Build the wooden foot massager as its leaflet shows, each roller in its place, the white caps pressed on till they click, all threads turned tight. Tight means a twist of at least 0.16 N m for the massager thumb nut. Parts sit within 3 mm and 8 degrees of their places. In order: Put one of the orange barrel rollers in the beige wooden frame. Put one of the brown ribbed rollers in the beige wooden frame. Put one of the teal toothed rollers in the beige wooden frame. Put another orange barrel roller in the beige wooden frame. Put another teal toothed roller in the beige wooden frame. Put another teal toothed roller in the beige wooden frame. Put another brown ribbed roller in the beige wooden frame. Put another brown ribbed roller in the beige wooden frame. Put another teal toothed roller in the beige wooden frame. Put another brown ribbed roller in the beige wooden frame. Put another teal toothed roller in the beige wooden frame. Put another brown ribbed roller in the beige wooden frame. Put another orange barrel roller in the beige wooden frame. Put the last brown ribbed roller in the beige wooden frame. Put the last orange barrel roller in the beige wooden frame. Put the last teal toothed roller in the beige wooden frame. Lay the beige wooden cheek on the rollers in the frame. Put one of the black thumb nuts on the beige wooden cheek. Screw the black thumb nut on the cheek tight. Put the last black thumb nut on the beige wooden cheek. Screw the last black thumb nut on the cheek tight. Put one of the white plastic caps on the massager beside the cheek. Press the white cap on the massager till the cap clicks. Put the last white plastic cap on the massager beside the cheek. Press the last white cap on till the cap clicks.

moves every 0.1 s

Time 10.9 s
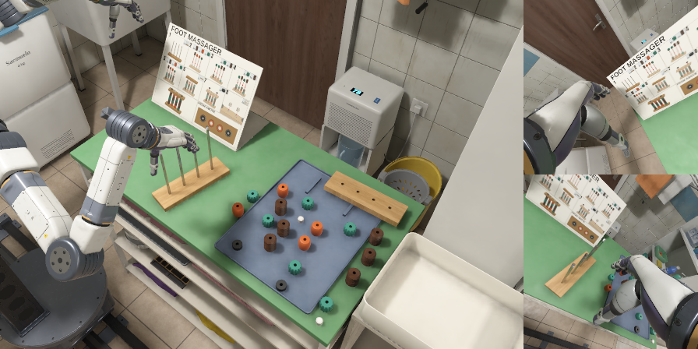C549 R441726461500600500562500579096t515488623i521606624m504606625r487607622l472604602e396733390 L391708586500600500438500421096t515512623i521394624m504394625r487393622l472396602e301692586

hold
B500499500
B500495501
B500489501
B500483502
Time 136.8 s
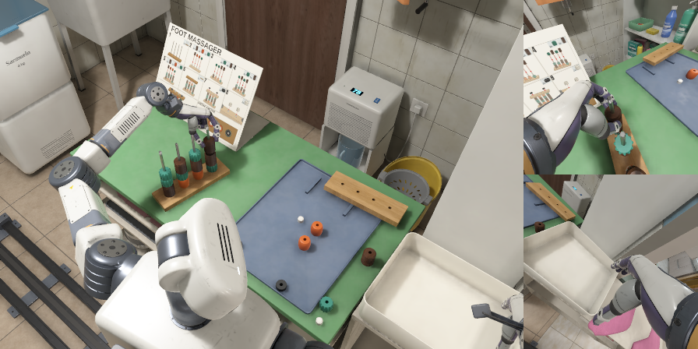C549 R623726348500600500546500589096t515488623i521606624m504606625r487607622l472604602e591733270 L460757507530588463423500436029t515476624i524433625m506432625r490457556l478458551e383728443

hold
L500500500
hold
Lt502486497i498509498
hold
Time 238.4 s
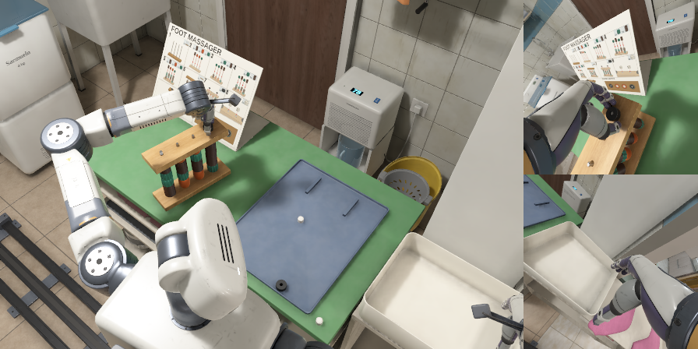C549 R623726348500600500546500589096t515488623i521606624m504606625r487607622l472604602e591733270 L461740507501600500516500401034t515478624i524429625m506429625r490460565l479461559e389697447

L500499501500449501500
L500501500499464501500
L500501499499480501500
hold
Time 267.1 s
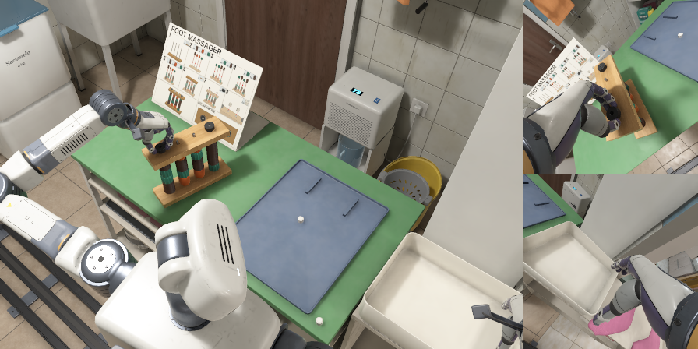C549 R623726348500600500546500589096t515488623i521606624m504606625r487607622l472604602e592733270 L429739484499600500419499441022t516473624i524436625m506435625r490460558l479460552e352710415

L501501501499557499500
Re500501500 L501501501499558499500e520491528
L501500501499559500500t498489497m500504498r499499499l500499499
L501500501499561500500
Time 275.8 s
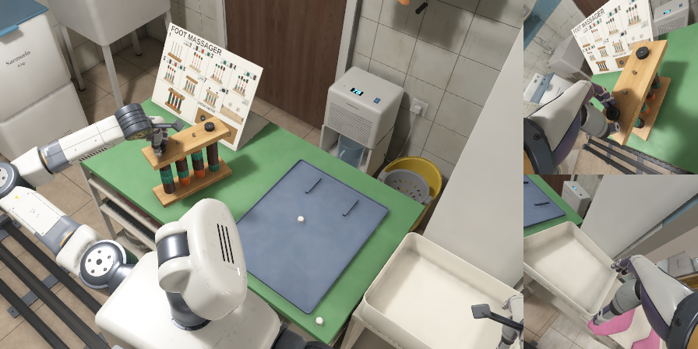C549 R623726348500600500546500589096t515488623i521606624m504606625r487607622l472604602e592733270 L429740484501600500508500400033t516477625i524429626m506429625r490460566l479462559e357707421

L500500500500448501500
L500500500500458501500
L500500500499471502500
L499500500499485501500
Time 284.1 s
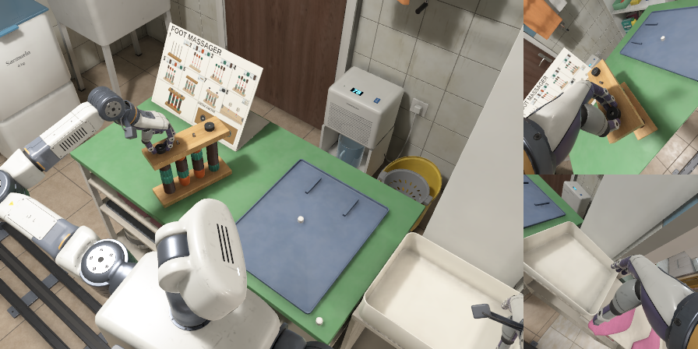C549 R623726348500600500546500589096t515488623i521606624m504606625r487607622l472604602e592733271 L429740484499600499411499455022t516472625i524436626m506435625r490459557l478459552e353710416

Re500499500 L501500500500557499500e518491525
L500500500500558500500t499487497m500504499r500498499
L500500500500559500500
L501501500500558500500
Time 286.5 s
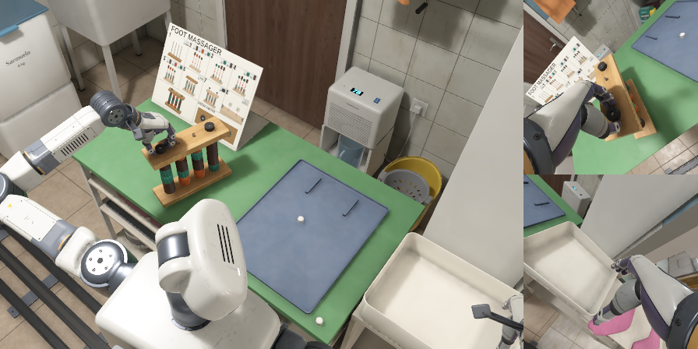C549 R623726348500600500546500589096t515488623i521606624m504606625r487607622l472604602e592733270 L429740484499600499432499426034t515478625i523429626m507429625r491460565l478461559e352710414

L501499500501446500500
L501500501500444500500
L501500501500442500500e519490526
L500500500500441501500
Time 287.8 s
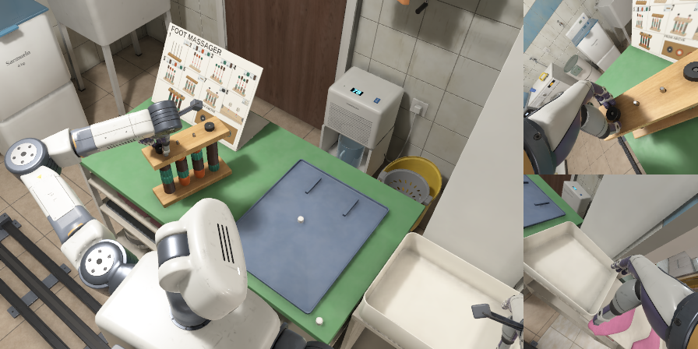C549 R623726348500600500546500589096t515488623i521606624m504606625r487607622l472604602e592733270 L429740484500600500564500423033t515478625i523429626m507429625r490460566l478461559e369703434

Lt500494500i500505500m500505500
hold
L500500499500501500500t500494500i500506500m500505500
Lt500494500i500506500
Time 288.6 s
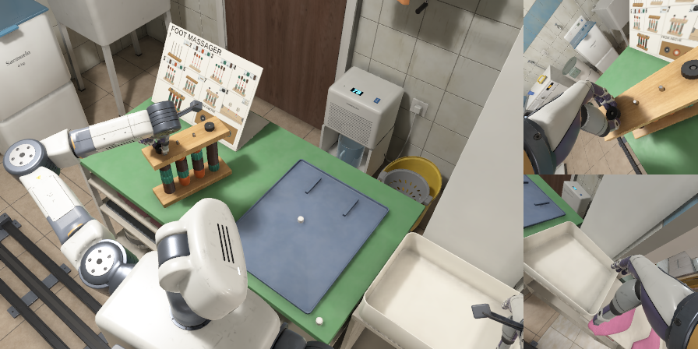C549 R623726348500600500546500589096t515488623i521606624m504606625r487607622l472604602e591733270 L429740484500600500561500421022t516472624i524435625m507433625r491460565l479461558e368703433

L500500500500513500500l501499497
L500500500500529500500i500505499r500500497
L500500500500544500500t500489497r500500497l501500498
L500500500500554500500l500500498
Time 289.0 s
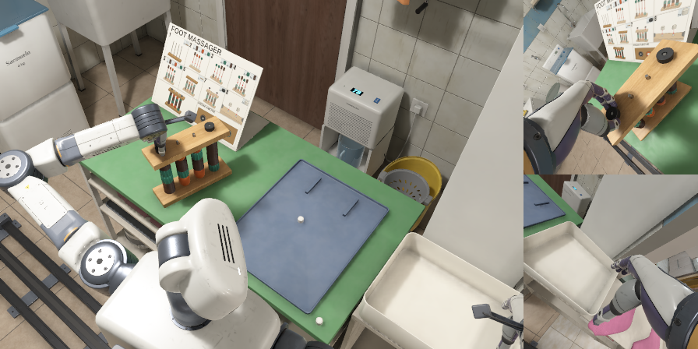C549 R623726348500600500546500589096t515488623i521606624m504606625r487607622l472604602e592733270 L429740484499600499522499403021t516471624i524436625m506434625r491460561l479460555e361706427

L500500500500557499500t500488497i499504499m500506498r499500497l500500498
L500500500500556499500l500500498
L500500500500555499500r500499497l500499498
L500500501500554499500l500499498
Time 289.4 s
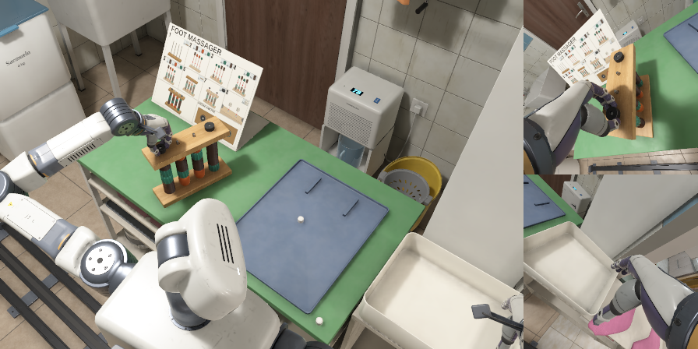C549 R623726348500600500546500589096t515488623i521606624m504606625r487607622l472604602e591733270 L429740484499600499450499414021t516471624i524436625m506434625r490459558l479460553e353709415

L500500501500554499500
L500500501500555499500m500505498r499499499l500499499
L500500501500556499500
Re500501500 L500500501499557499500e518492526
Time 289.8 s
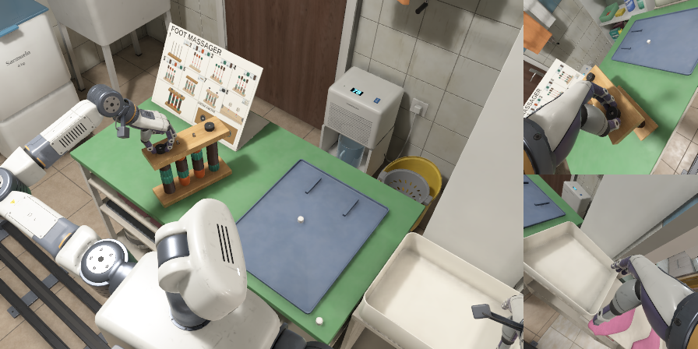C549 R623726348500600500546500589096t515488623i521606624m504606625r487607622l472604602e591733270 L429740484499600500404499470021t517471625i524436625m506434625r490458557l478459551e354709417

L501500501499558500500r500499499
L501500501499557500500
L501500500499557500500
L501500500499546500500e530491529
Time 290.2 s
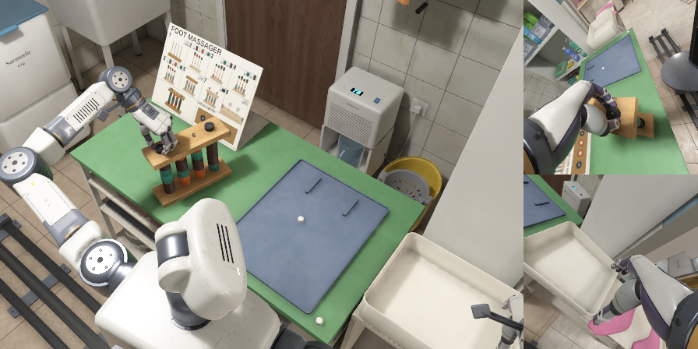C549 R623726348500600500546500589096t515488623i521606624m504606625r487607622l472604602e592733271 L428740484500600500410500544021t517471625i524436625m506434625r490458556l478458551e364706430

L501500500499533500500t497489497
L501499499499518500500
hold
hold
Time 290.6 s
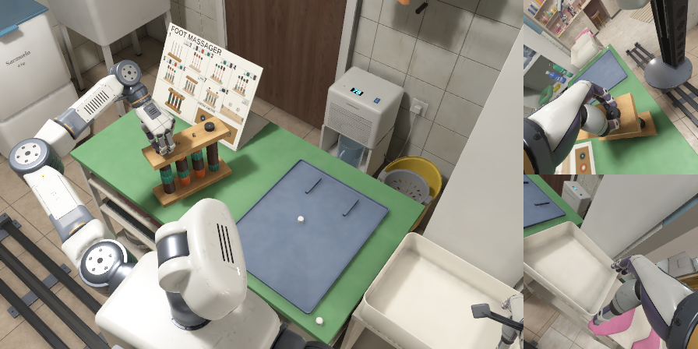C549 R623726348500600500546500589096t515488623i521606624m504606625r487607622l472604602e592733271 L428740484501600500422501563021t516471625i524436625m506434625r490458556l478458551e370704435

hold
L502500500500500501500
hold
hold
L501500499500501501500t498493498i499503499m500503499
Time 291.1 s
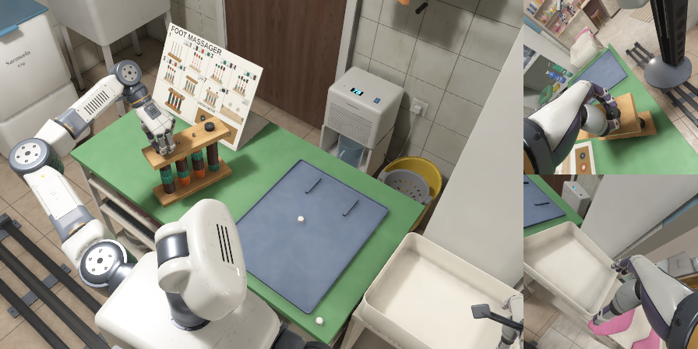C549 R623726348500600500546500589096t515488623i521606624m504606625r487607622l472604602e592733271 L428740484500600500422500563021t516471625i524436625m506434625r490458556l478458551e370704435

Lt500499500i500501500m500501500
L502499500499498501500t500502500i500498500m500498500
L501500500499491500500t500503500i500496500m500496500
L501500500500473500500t499505500i500494500m500494500r500501501l500501501
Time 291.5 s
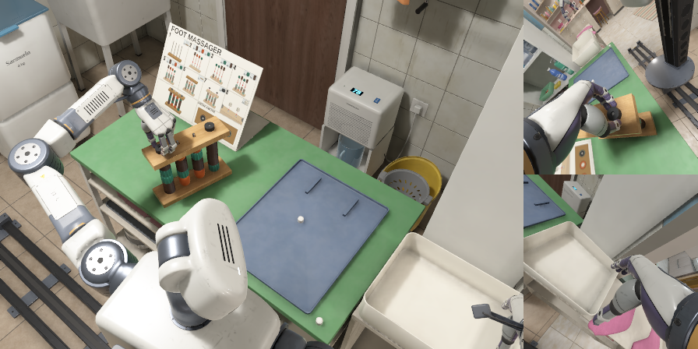C549 R623726348500600500546500589096t515488623i521606624m504606625r487607622l472604602e592733271 L429740484500600500418500557028t517475625i524433625m506432625r490458556l478458551e369704435

L500501500500455500500i500495500m500497500r500503503l500502504
L499499499500444500500r500502506l500501503
L499499499500441500500l501502503
L500499499501442500500r500500503l501501504
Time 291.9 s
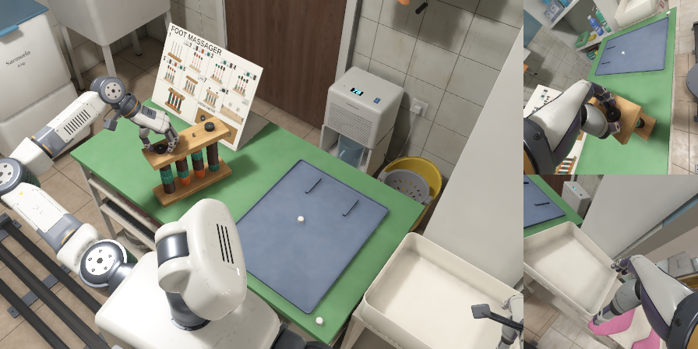C549 R623726348500600500546500589096t515488623i521606624m504606625r487607622l472604602e592733271 L428740484499600499401499487034t516478625i524429625m506429625r490460562l478461555e358708423

L501500500501444500500r500500502l501501504
L501500500501445500500t499499499r500500502l500499503
L501500500501446500500r500500502l500500502
L501500500501446500500r500500502
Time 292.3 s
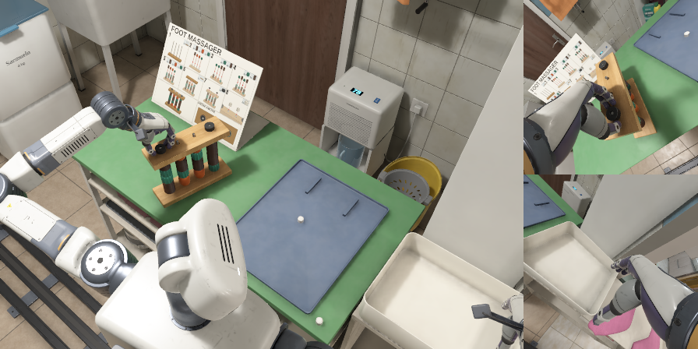C549 R623726348500600500546500589096t515488623i521606624m504606625r487607622l472604602e592733271 L429740484499600500435499424033t515477624i524429625m506429625r490460564l478461559e352710414

L501500500500445499500r500500502
L501500501500444500500
L501499501500442500500e520489528
L501500501500442501500
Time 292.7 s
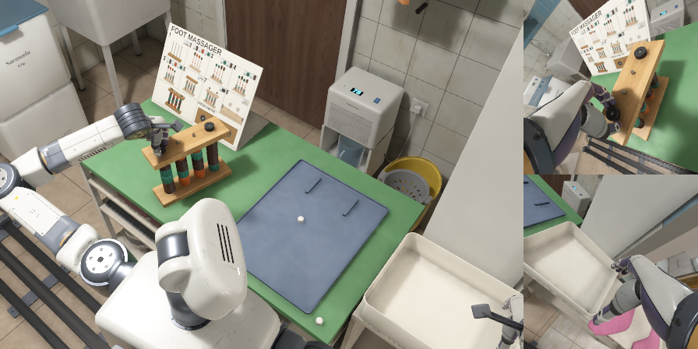C549 R623726348500600500546500589096t515488623i521606624m504606625r487607622l472604602e592733270 L429740484501600499505499400033t515477624i524429625m506429625r490460566l478461559e356708420

L500500500500441501500m500499500e535483539
L500501500500450501500
L500499500500464502500
L500500500499479502500
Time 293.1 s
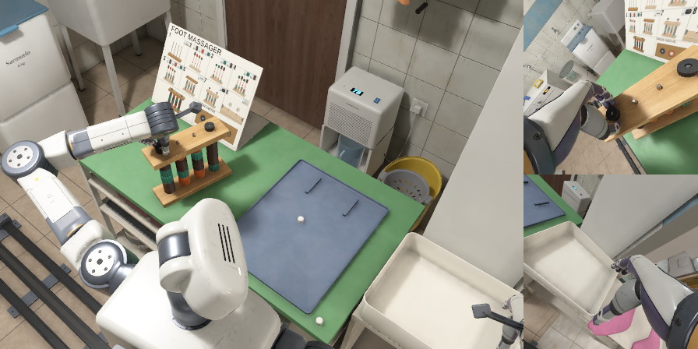C549 R623726348500600500546500589096t515488623i521606624m504606625r487607622l472604602e592733271 L429740484500600500561500421033t515477624i524429625m506428625r490460566l478461559e367703432

L499500499499491501500
hold
hold
hold
Lt500497500i500505500m500504500
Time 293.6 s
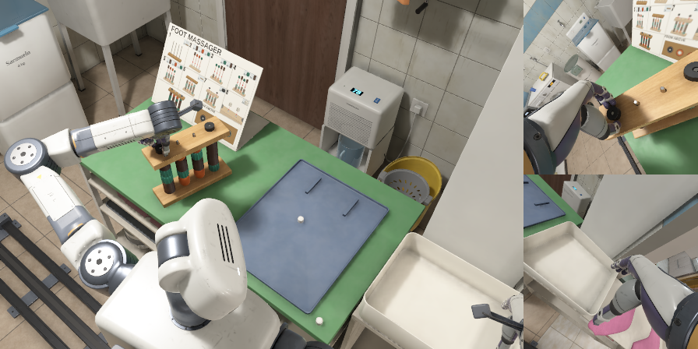C549 R623726348500600500546500589096t515488623i521606624m504606625r487607622l472604602e592733271 L429740484500600500564500423033t515477624i524429625m506428625r490460566l478461559e369703434

L500501500500501500500
Lt500497500i500505500m500504500
L499501500500502500500t500497500i500505500m500504500
L500500500500502500500i500505500m500504500
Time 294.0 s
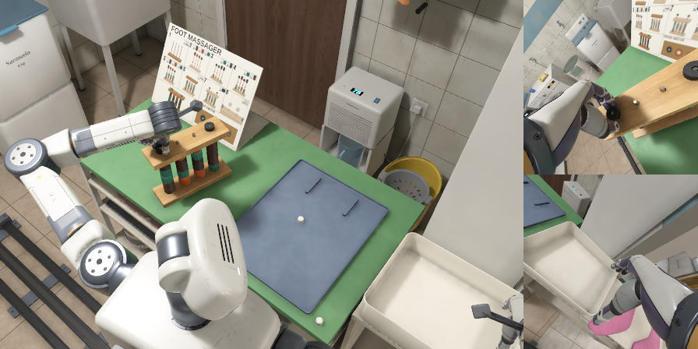C549 R623726348500600500546500589096t515488623i521606624m504606625r487607622l472604602e592733271 L429740484500600500563500423025t515474624i524434625m506433625r490460566l478461559e368703434

L500500500500503500500t500502500i500499500m500505500
L500500500500506500500t500499500i499502500m500501500
L500500500500513500500t500494499i499504499m500502499r500499499l500499499
L500500500500528500500t500492499i499505499m500502499r500500497l501500497
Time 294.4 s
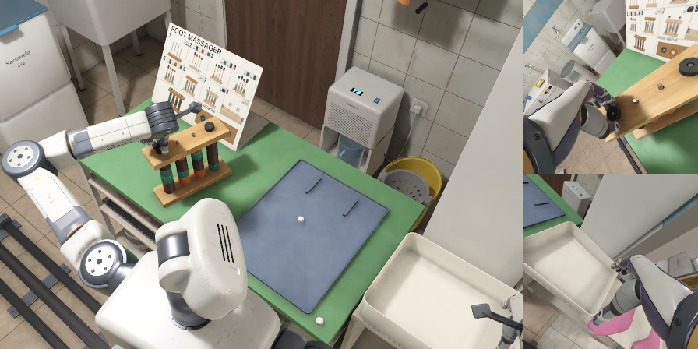C549 R623726348500600500546500589096t515488623i521606624m504606625r487607622l472604602e592733271 L429740484500600500556500417024t515474624i524435626m506435625r490460566l478461559e366704432

L500500500500543500500t500494499m500502499
L500500500500552500500t500494499m500503499r500500497l501499497
L500500500500555499500t501492498i500505498r500500497l501499497
L500500500500555499500t501491498m500504498
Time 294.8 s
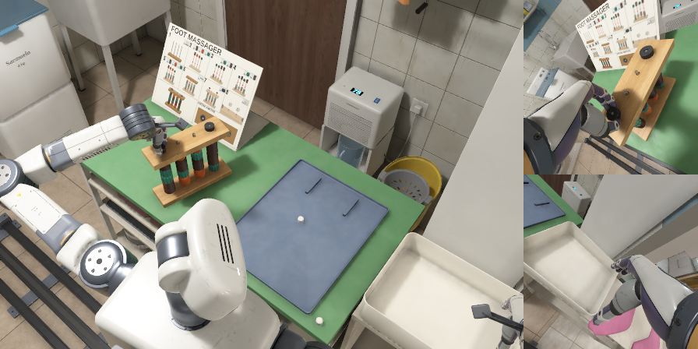C549 R623726348500600500546500589096t515488623i521606624m504606625r487607622l472604602e592733271 L429740484499600499496499400023t515473624i523436626m506435625r490460562l479460556e356708420

L500500500500555499500t501490497i499506498r500500497l500500498
L501500500500555499500l500500498
L501500500500554499500r500499497l500500498
L500500500500554499500l500499498
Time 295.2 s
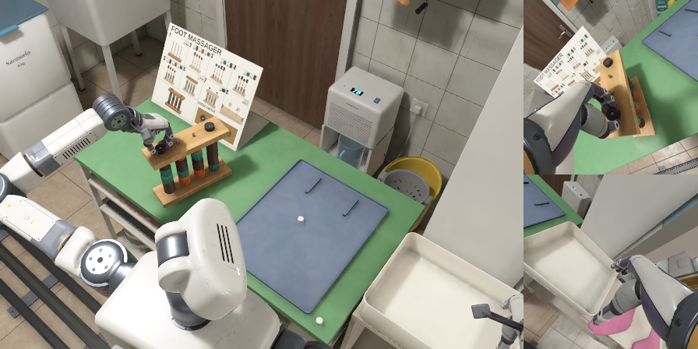C549 R623726348500600500546500589096t515488623i521606624m504606625r487607622l472604602e592733271 L429740484499600499430499429023t516473624i523436625m506435624r490460559l479460553e352710414

L500500500500555499500
L500500500500556500500t500490498r500499499l500499499
Re500499500 L501500500500555500500e522490529
L501500500500555500500
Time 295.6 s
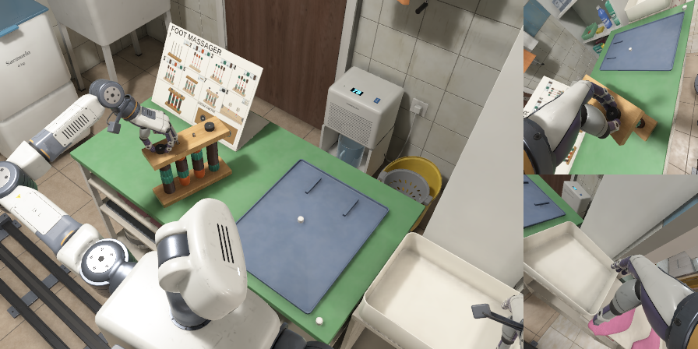C549 R623726348500600500546500589096t515488623i521606624m504606625r487607622l472604602e592733271 L429740484499600500400499494023t516473624i523436625m506436624r490459557l478459552e358708422

L500499500500553500500i500505499r499499499l500499499
L500500500500542500500
L501500500500529500500
L500499499500515500500
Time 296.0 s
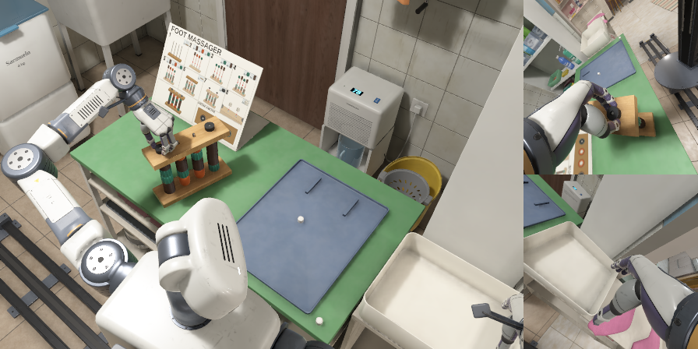C549 R623726348500600500546500589096t515488623i521606624m504606625r487607622l472604602e592733270 L429740484500600500413500550023t516473624i524436625m506436624r490458556l478458551e367705432

hold
hold
Lt498494499i499504499m500501500r500499500
hold
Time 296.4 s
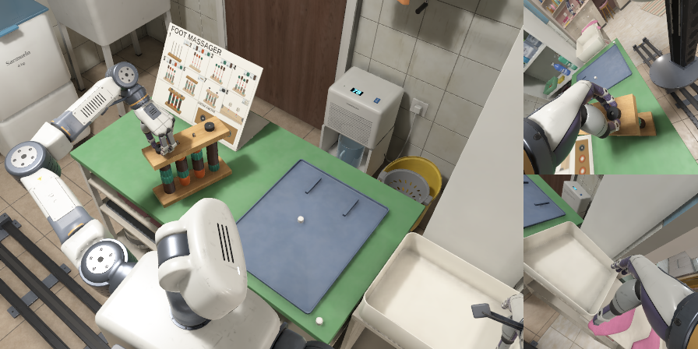C549 R623726348500600500546500589096t515488623i521606624m504606625r487607622l472604602e592733270 L429740484500600500416500554023t516473624i524436625m506435625r490458556l478458551e368705433

hold
L501500500500501500500t499495499i500503499
Lt500498500i500501500m500501500
L501500500500498500500t500501500i500499500m500499500
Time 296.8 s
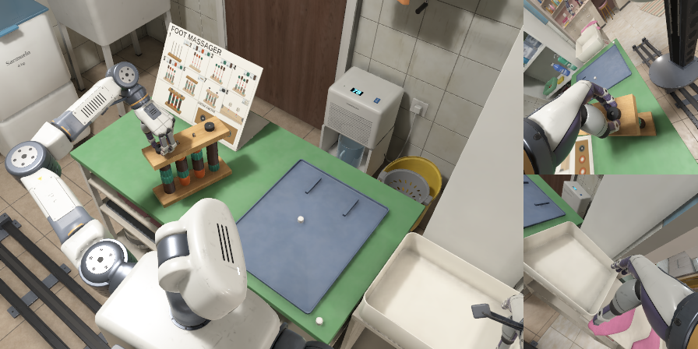C549 R623726348500600500546500589096t515488623i521606624m504606625r487607622l472604602e592733270 L429740484500600500416500555024t515474624i524436625m506435625r490457556l478458551e368705434

L500500500500491500500t500503500i500496500m500496500
L500500500500474501500t500504500i500495500m500495500
L500500500500457501500i500496500
L499500499500447500500t500501500i500496500r500502502l500501502
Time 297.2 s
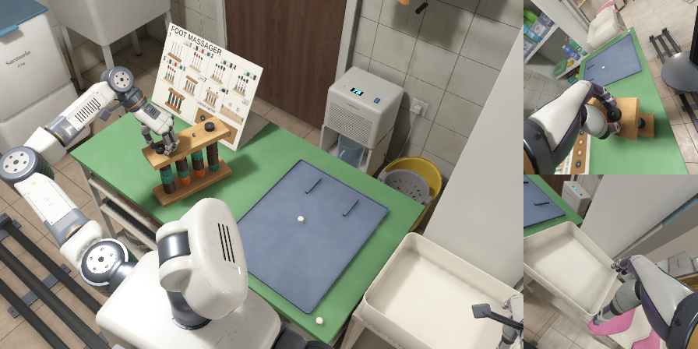C549 R623726348500600500546500589096t515488623i521606624m504606625r487607622l472604602e592733270 L429740484499600500403499526032t515478625i524431625m506431625r490457556l478458551e363706428

L499500499501446499500m500499500r500502503l500502504
L500500500501445499500t500499500m500499500r500501503l500501503
L501500500501444500500r500501506l501501505
L501500500500444500500l501501504
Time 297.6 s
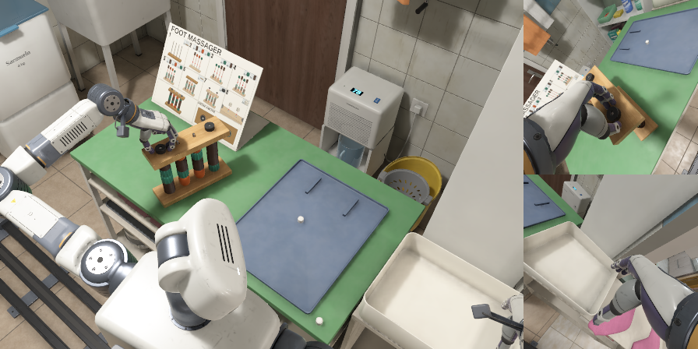C549 R623726348500600500546500589096t515488623i521606624m504606625r487607622l472604602e592733270 L429740484499600500411499454034t515478625i524429625m506429625r490459560l478460555e353709416

L501500500500445499500r500501504
L500500500501445499500r500500502
L501500501501445500500r500500502l500500501
L501499501500445500500l500500501
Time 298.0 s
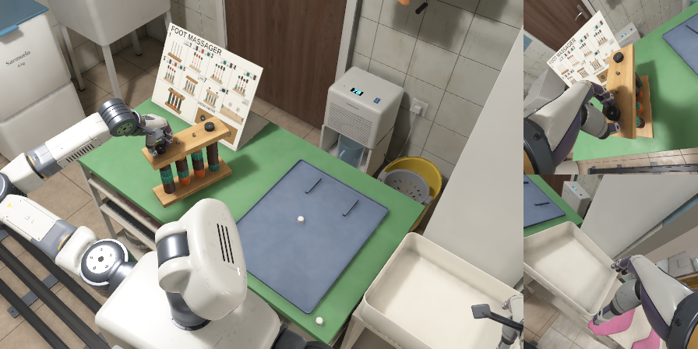C549 R623726348500600500546500589096t515488623i521606624m504606625r487607622l472604602e592733270 L429740484500600500465500406034t515478625i524429625m506429625r490460565l479461558e353710415

Re500501500 L501500501500446500500l500500501e521489529
L500500501500457501500
L500499501501470501500l501500501
L499501500500485501500
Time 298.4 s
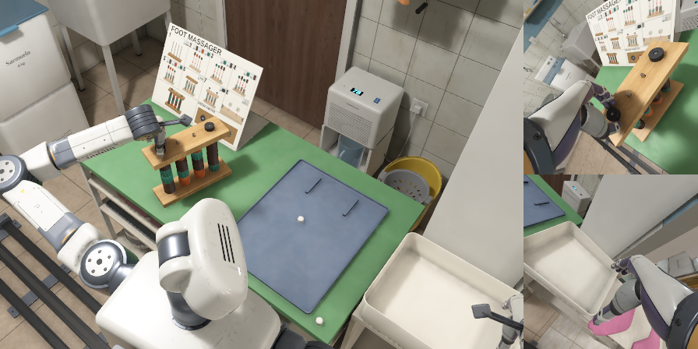C549 R623726348500600500546500589096t515488623i521606624m504606625r487607622l472604602e592733271 L429740484500600500523500403033t515478625i524429625m506429625r490460566l478461559e359706425

hold
hold
hold
hold
Lt500494500i500505500m500505500
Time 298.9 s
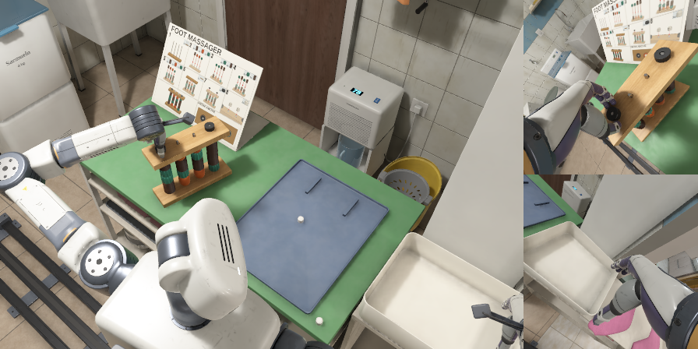C549 R623726348500600500546500589096t515488623i521606624m504606625r487607622l472604602e592733271 L429740484500600500527500404033t515477625i524429625m506429625r490460566l479461559e360706426

L500500499499501500500
Li500505500
L500499500500501500500t500500499i500505500m500505500
L500500500500502500500t500501500i500505500m500501500
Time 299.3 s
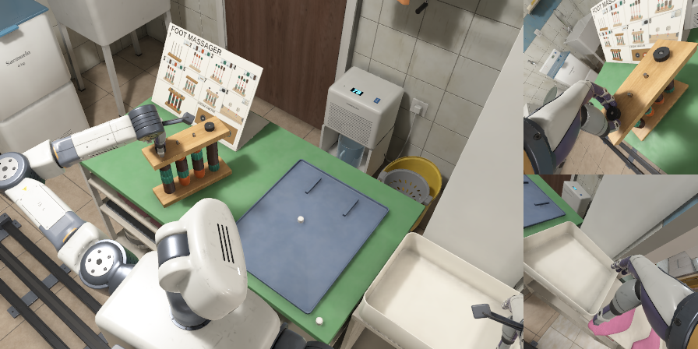C549 R623726348500600500546500589096t515488623i521606624m504606625r487607622l472604602e592733271 L429740484500600500526500403025t515474624i524435626m506434626r490460566l479461559e360706426

L500500500500503500500t500498500i500501500
L500500499500507500500t501488498i499503499m500503498r500500499l500500499
L500500499500513500500t501480495i498507498m500507497r500500497l500500497
L500500500500529500500t501482495
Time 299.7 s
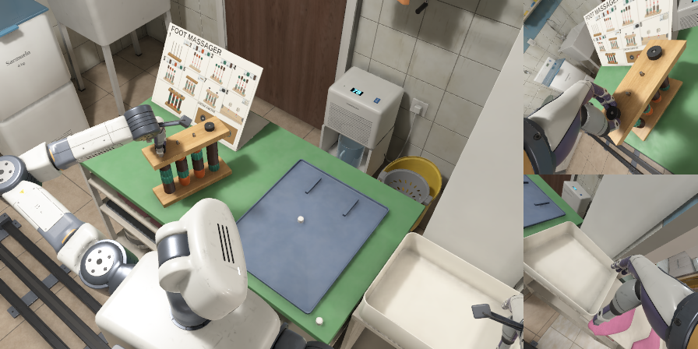C549 R623726348500600500546500589096t515488623i521606624m504606625r487607622l472604602e592733271 L429740484499600500513500401022t516472624i524435626m506434625r490460564l479461558e359707424

L500500500499545500500i499509497m500509497r500500497
L500500500500554499500r500500497l501499498
L500500500500555499500t501480494i499511497m499510497l501499498
L500500500500555499500t501477492m499511496r500500497l501499498
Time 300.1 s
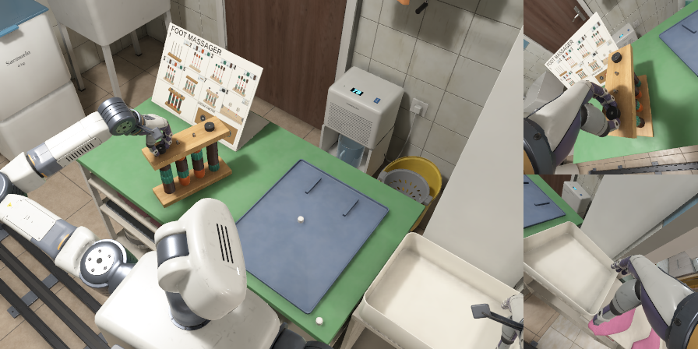C549 R623726348500600500546500589096t515488623i521606624m504606625r487607622l472604602e592733271 L429740484499600499446499416022t515472625i524435625m506435625r490460561l479460555e352710415

L501500500500554499500i498511497r500500497l500500498
L501500500500545499500t502477492l500500498
L501500500501534499500r500499497l500500498
L501500500500525500500
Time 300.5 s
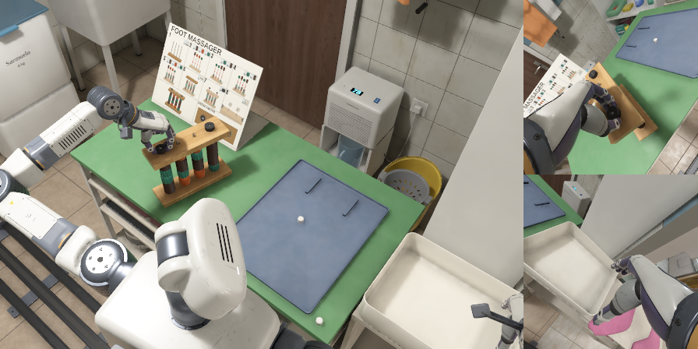C549 R623726348500600500546500589096t515488623i521606624m504606625r487607622l472604602e592733271 L428740484500600500409500458021t518472624i523435626m505436625r490459558l479460552e353709416

L501500500500522500500
L501500500500522500500t497477492i499513496m500508497r500499499l500499499
L501500500500522500500
Re500501500 L501501500500522500500e509494512
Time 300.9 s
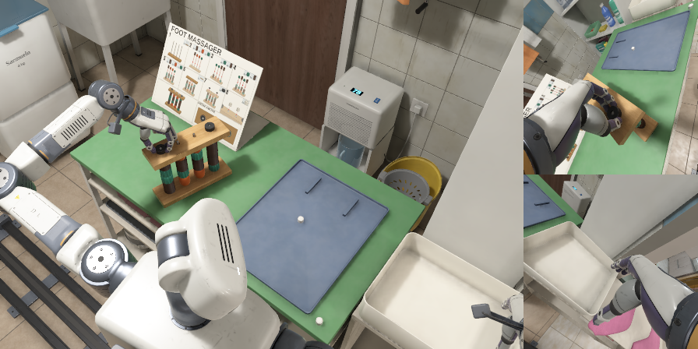C549 R623726348500600500546500589096t515488623i521606624m504606625r487607622l472604602e592733271 L429740484500600500401500485020t520471624i524435626m505437625r490458556l478459551e356709420

L501501500500522500500t494477492m501507497r499498499
L501501500500522500500
L501501500499522501500t491478492
L501501500499522501500
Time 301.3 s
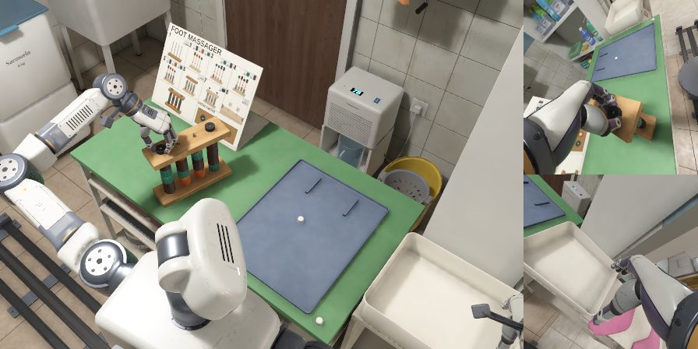C549 R623726348500600500546500589096t515488623i521606624m504606625r487607622l472604602e592733271 L429740484500600500401500514019t522471624i524435626m505438625r490457556l478458551e360707425

L501502500500522501500t489478492
L501502500500516500500
hold
Lt487478492m501505498
